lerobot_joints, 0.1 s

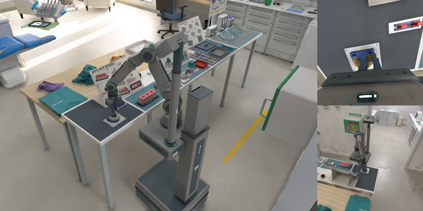R joints -26 21 10 120 -5 39 41, 401 242 55, 0 0 -100, 0 -100 0, 14. Torso joints 502. Base. Camera -815 1036 1179, 56 -57 -60, -70 -71 3
{"j1.pos": -26.2, "j2.pos": 20.5, "j3.pos": 10.5, "j4.pos": 120.4, "j5.pos": -5.5, "j6.pos": 39.5, "j7.pos": 40.6, "grip.pos": 13, "t1.pos": 501.8, "forward.pos": 0.0, "left.pos": 0.0, "turn_left.pos": 0.0}

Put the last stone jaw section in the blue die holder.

{"j1.pos": -26.4, "j2.pos": 20.4, "j3.pos": 10.5, "j4.pos": 121.0, "j5.pos": -5.5, "j6.pos": 39.1, "j7.pos": 40.8, "grip.pos": 0, "t1.pos": 501.8, "forward.pos": 0.0, "left.pos": 0.0, "turn_left.pos": 0.0}
